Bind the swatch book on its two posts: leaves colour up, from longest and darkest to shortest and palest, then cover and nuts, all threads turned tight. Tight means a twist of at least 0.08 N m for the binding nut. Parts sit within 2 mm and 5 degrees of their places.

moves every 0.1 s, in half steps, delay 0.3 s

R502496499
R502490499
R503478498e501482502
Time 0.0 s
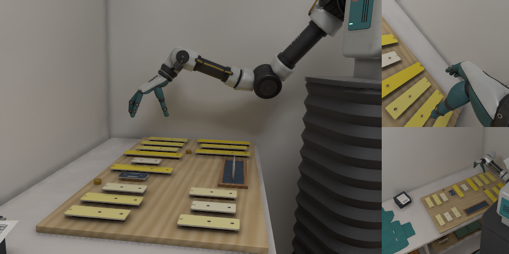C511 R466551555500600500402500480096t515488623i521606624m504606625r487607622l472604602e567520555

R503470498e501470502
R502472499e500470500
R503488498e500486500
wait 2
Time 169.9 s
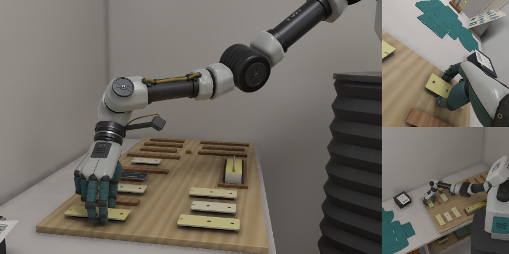C511 R460578416500600498486498401044t515517625i524576625m507577625r490540566l478539560e534506462

Rt501503499i500499500m500498499
Rt501513497i499495499m500495498r500500498l501500498
Rt502523495i499490498m499492497r500500497
Rt501524495i499489498m499490497l501501497
Rt501523495i499488498m499489497r500500497
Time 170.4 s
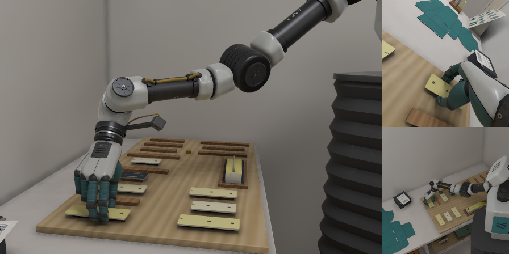C511 R461578416500600498486498401039t515518624i524573625m507573625r490540566l478539560e534506462

R504492500r500500497l501500498
R506476503500502500500r500500497l500500498
R508458507500506500500i499488497m500488496r500500497l500500498
R517454518500514500500
R526456527500520500500r500501497l500501498
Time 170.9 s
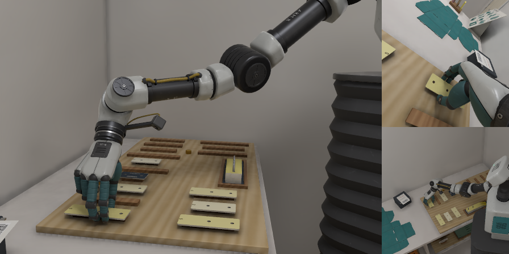C511 R461577416500600498486498401036t515521624i524573626m506573625r490540561l479540556e534506462

R537458534500526500500
R543456540500534500500
R551460547500540500500t502523494m500489497r499501498l500501498
R559468552500544500500
R567476559500548500500
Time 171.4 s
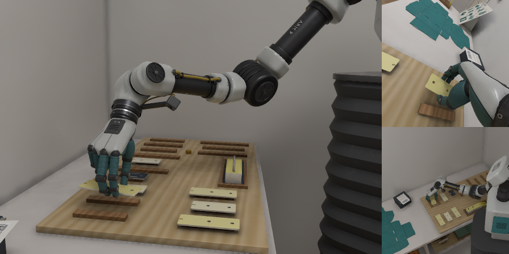C511 R467566422499600498468498405036t515521624i524572625m506572625r490541558l479541553e543516478

R569484562500550500500r500502499
R571492566501552497500
R574498566501554497500
R578500569500554500500
R578498573500556500500
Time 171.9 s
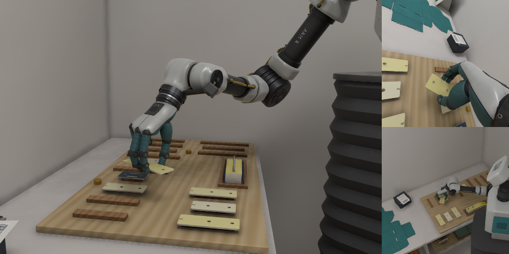C511 R484560438498600499430498428036t515521624i524572625m507572625r490542556l478542551e559520506

R578498573500556500500
R575500573500554500500
R573502574502554499500
R565502567502548499500
R554500555502540499500
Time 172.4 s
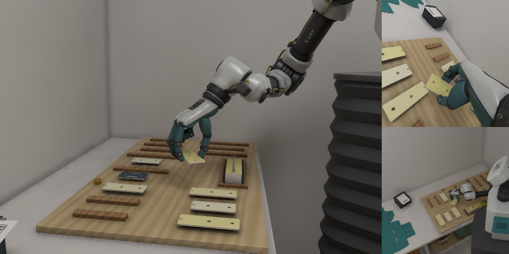C511 R503559456498600499406498467036t515521624i524572625m507572625r490543556l478542551e577514528

R542500543502530499500
R530500529502522499500
R519500517502514499500
R511500508502508499500
hold
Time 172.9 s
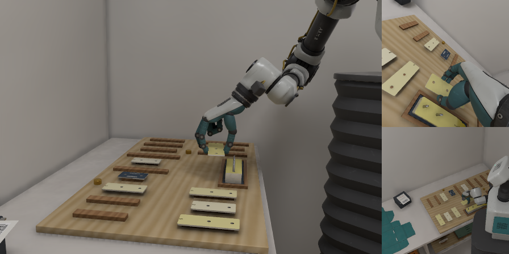C511 R520559474497600500400497509036t515521624i524572625m507572625r490543556l478542551e591507537

hold
hold
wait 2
R499500494
R498502492
hold
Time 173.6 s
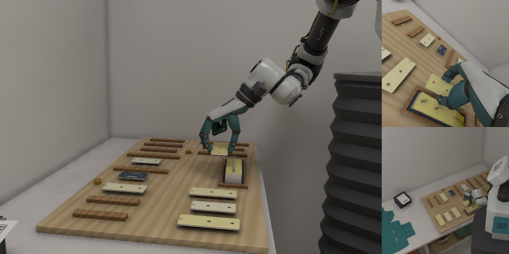C511 R522560476498600501401498514036t515521624i524572625m507572625r490543556l478542551e594507538

hold
R519500501
R539502504
R545506502
R539508501t503523494
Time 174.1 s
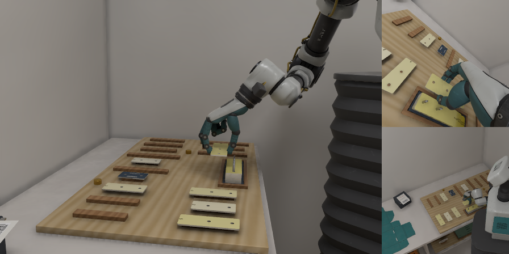C511 R522560475498600501401498514036t515521624i524572625m507572625r490543556l478542551e595508537

R526510501
R512512498502500499500
R503512498
R501508497
R501504497
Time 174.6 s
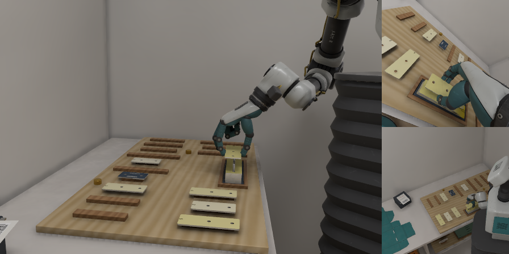C511 R531562477498600501401498514036t515521624i524572625m507572625r490543556l478542551e609510534

R501502497
hold
R500498496
hold
hold
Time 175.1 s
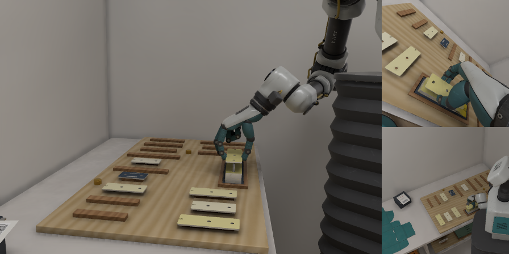C511 R532565477498600501401498514036t515521624i524572625m507572625r490543556l478542551e611511532

R501498497
R501500497
R501502497
R501504497
R500504496
R500504496
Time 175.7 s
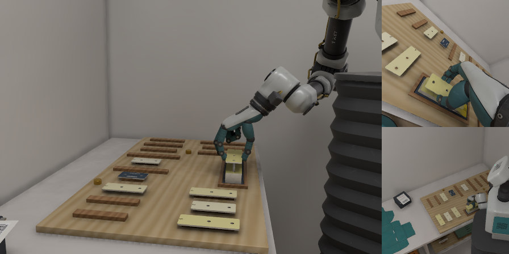C511 R532565477498600501401498514036t515521624i524572625m507572625r490543556l478542551e612511532

hold
R501502497
R501504497
R501504497
R500504496
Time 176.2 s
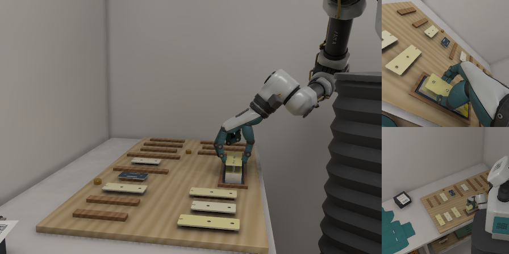C511 R532567477498600501401498514036t515521624i524572625m507572625r490543556l478542551e612512531

R500506496
R501506497
R501508497
R501510497
R501508497
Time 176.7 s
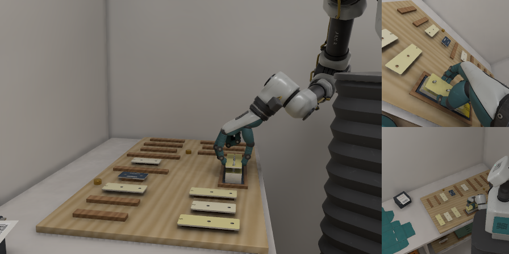C511 R532569477498600501401498514036t515521624i524572625m507572625r490543556l478542551e613512530

R501508497
hold
hold
hold
Rt501512498i499494499m499495499
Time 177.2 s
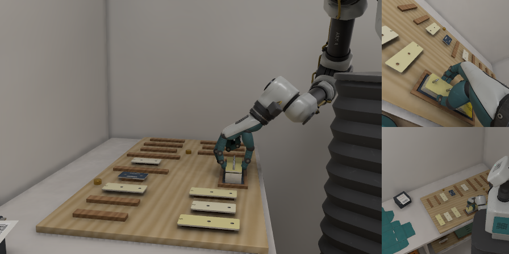C511 R532571477498600501401498514036t515521624i524572625m507572625r490543556l478542551e614513529

Rt500499500i500499500m500499500
Rt500498500i500502500m500502500
Rt500496500i500504500m500504500
Rt500495500i500506500m500506500r500499502l500499501
Ri500505500r500496503l501497503
Rt500498500r500499505l501498505
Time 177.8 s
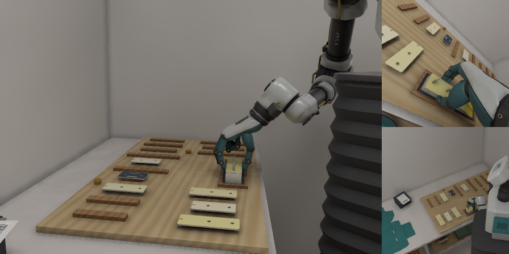C511 R532572477498600501401498514040t515518625i524573625m507573626r490543556l478542551e614513528

Ri500501500r500499504l500499503
R501486497t500501500r500500506l500500502
R501462497r500499505l500500502
R496450484500492500500r500500504
R485450460500478500500r500500502
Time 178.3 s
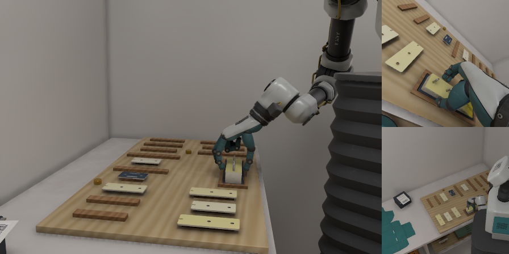C511 R532572477498600501401498514050t515514625i524579625m507579626r490541560l479539555e614513528

R476462433500464500500l501500502
R472480413500452500500
R473492403500444500500
R476494399499438498500l500500501
R480494403499438498500l500500501
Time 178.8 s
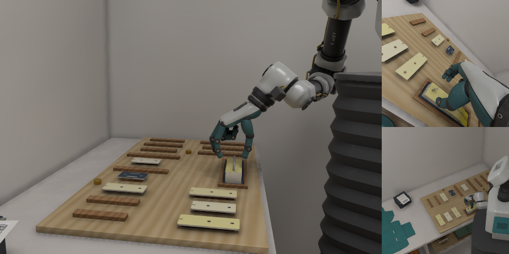C511 R529561469498600501400498499049t515515625i524579625m507579626r490540566l478539557e609515528

R481496405500438500500
R482498407500438500500
R484498406499436498500
R484504406499438498500
R482510407498438501500
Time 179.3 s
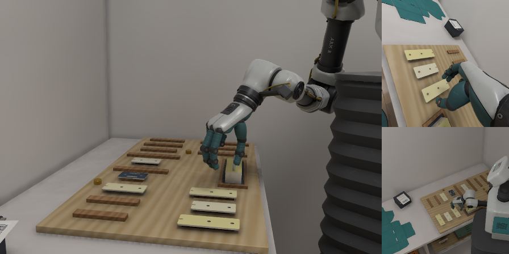C511 R522560443499600500416499446049t515515625i524579625m507579626r490540566l479539559e600527511

R484518415498442501500
R488526426498448501500
R492528440500458500500
R493522456500470500500
R496516472500480500500
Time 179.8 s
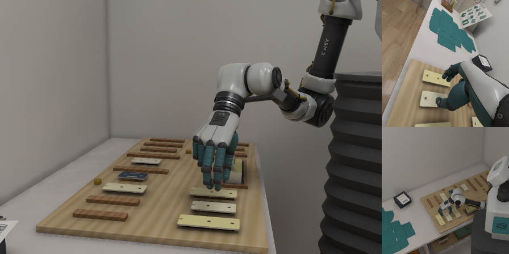C511 R518562419499600499460498408049t515515625i524579625m507579626r490540566l479539559e585533491

R498508485498488501500
R501502493498494501500
R501500497
hold
hold
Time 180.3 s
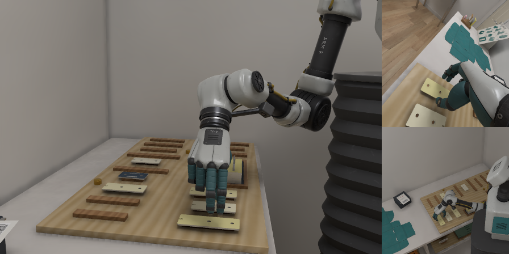C511 R516568408500600498485498401049t515515625i524579625m507579626r490540566l479539559e579533480

hold
hold
R503496501
hold
R503496501
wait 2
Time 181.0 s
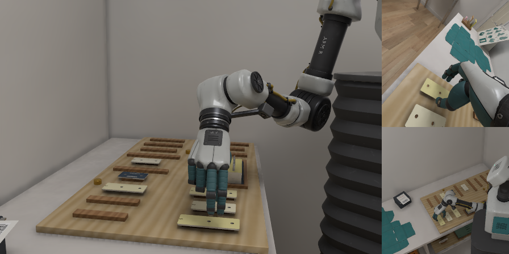C511 R516569408499600498486498401049t515515625i524579625m507579626r490540566l479539559e579533480

R502516499
R501534497
R502536499
R502528499
R502518499
R502510499
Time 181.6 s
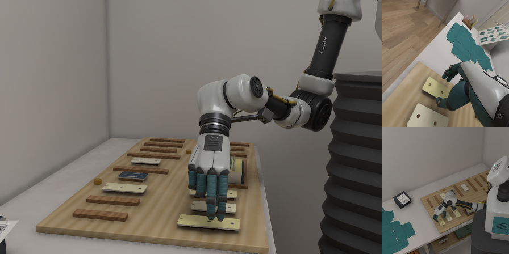C511 R516572408499600498486498401049t515515625i524579625m507579626r490540566l479539559e580533480

R502506499
R502502499
hold
hold
Rt500505500i500495500m500495500
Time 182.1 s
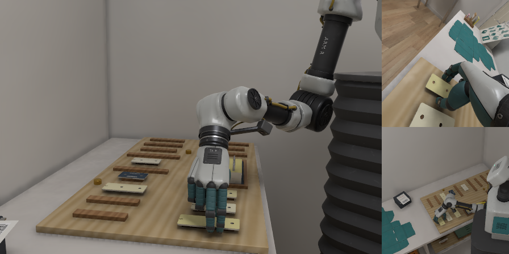C511 R516578408499600498486498401049t515515625i524579625m507579626r490540566l479539559e581534479

hold
Rt500505500i500495500m500494500
Rt500505500i500495500m500494500
Rt500499500i500495500m500497500
Rt500504499i500498500m500498499
Rt501514497i499496499m499495498r500500498l500500498
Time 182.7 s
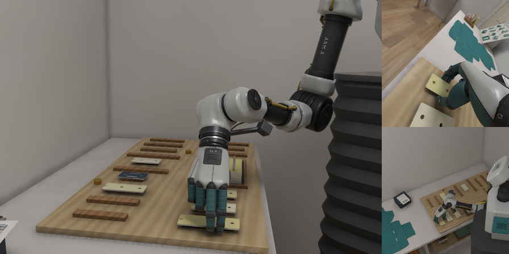C511 R516578408499600498486498401040t515519625i524574625m507574626r490540566l479539559e581534479

Rt502524495i499493498m499491497r500500497
Rt502524494i499490497m499489496l501500497
Rt502523494i499488497m500488496r500500497
R501486502500502500500r500500497l501501497
R502464508500508500500t501523494
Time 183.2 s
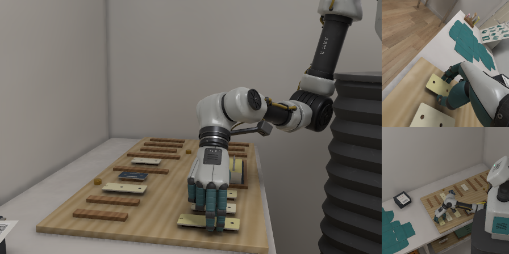C511 R516578408499600498486498401037t515521624i524573625m506573625r490540564l479539558e581534479

R502444529502520499500i499488498r500500497l500500498
R504432557502538499500l500500498
R507434578500554500500r500501497l500500498
R508448592500564500500
R509468598502568499500l500501498
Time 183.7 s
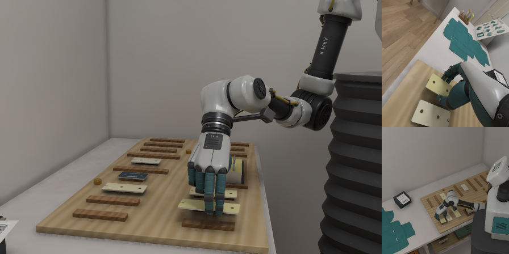C511 R516569413499600498475498403036t515521624i524572625m507572625r490540560l479540554e581534483

R508484596500566500500r499501499
R508494596500566500500
R508500596502566499500
R507500599503568501500r500501499l500501500
R507500599503568501500
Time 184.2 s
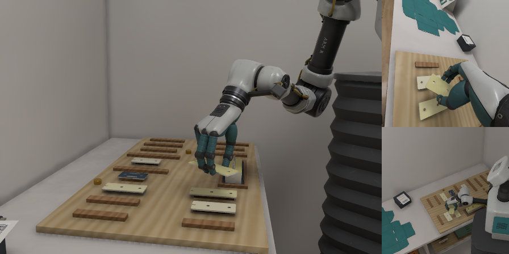C511 R518560439499600498424498434036t515521624i524572625m507572625r490541557l479541551e590528509

R509500594502564499500
R508498580503554501500
R508500564503544501500
R506502547501534502500
R504500532501524502500
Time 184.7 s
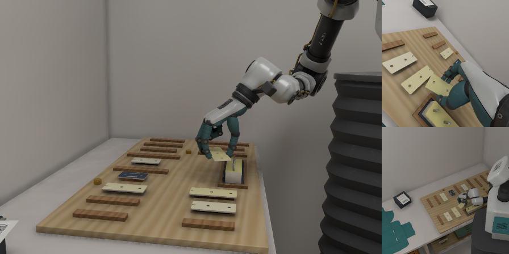C511 R520559465499600499401499489036t515521624i524572625m507572625r490542556l478542551e595515530

R504500519502514499500
R502500508502506499500
hold
hold
hold
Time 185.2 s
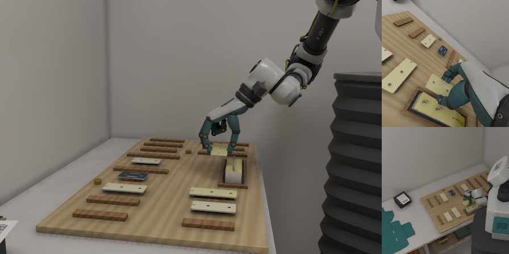C511 R522560475498600500401498514036t515521624i524572625m507572625r490542556l478542551e593506538

hold
hold
R499500494
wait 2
R502498495
hold
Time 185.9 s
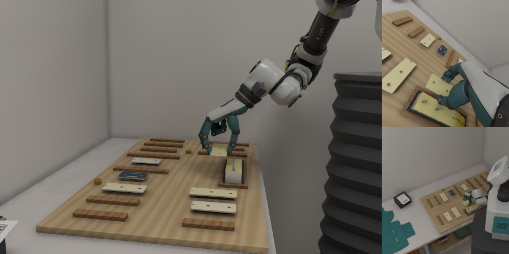C511 R522560475498600500401498514036t515521624i524572625m507572625r490542556l478542551e593506538

R505498497
R521500500
R538502502
R542504502502502499500
R537508500
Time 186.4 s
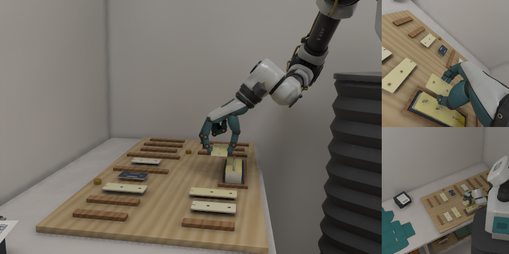C511 R522560475498600500401498514036t515521624i524572625m507572625r490542556l478542551e594507538

R524510498
R515512498
R505512497
R501508497
R500504496
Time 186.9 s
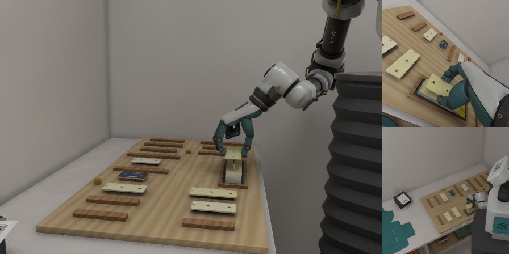C511 R532562476498600501401498515036t515521624i524572625m507572625r490542556l478542551e609510533

R501502497
hold
hold
hold
R500500496
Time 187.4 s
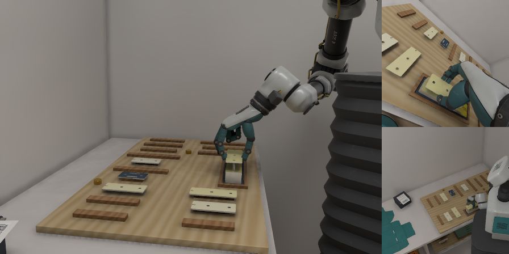C511 R532565477498600501401498515036t515521624i524572625m507572625r490542556l478542551e612511532

R501502497
R501504497t503523494m499488497r500501499
R501504497
R500504496
R500502496
R500502496
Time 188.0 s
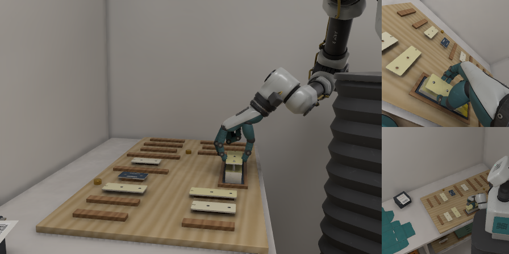C511 R532566477498600501401498515036t515521624i524572625m506572625r490543556l478542551e612511531

R501502497
R501502497
R501504497
R501506497
R501508497
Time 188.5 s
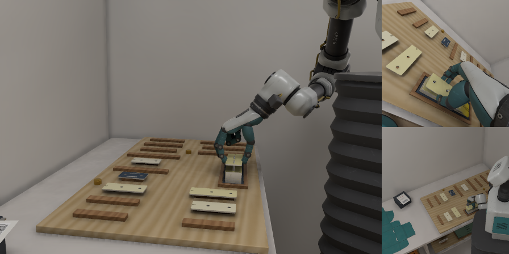C511 R532567476498600501401498514036t516521624i524572625m506572626r490543556l478542551e613512531

R500508496
R500506496t501523494
R501506497
R501506497
hold
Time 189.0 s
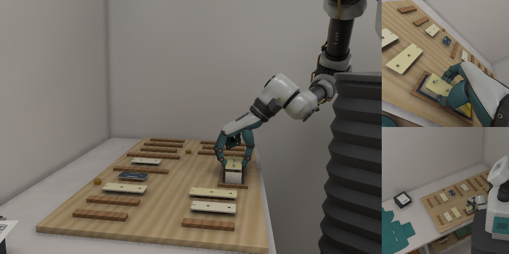C511 R532569476498600501401498515036t516521624i524572625m506572626r490543556l478542551e614513529

R499500498
hold
R501498497
hold
Rt500512498i499494499m500494499
